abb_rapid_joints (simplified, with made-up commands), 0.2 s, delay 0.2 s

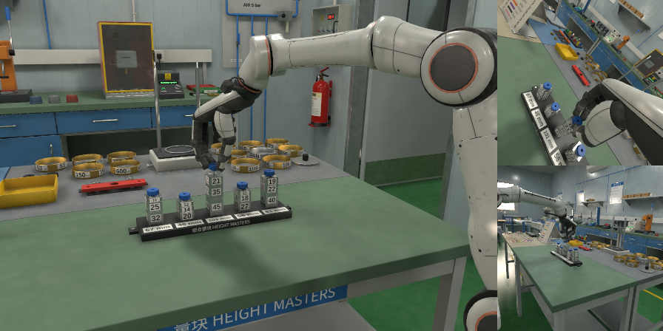R joints -17 14 81 -4 55 -32, 685 243 934, 2 1 -100, 87 49 2, 17, tips 22 48 176, 33 86 177, 9 87 177, -14 61 79, -31 60 72. Torso joints 267. Base. Camera -243 532 1219, 89 -36 -29, -38 -93 1
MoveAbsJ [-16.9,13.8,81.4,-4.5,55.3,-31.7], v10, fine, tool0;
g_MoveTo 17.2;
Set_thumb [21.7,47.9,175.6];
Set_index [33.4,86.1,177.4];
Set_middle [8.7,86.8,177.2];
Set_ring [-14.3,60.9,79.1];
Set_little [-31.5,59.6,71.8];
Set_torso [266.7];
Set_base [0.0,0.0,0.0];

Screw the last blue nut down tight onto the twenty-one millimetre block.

MoveAbsJ [-16.7,13.9,81.6,-3.7,54.8,-32.0], v20, fine, tool0;
g_MoveTo 2.2;
Set_thumb [23.6,62.0,171.2];
Set_index [32.3,78.7,175.2];
Set_middle [8.5,80.3,174.7];
Set_ring [-14.5,61.3,78.6];
Set_little [-30.6,59.1,72.2];
Set_base [0.0,-0.1,0.0];
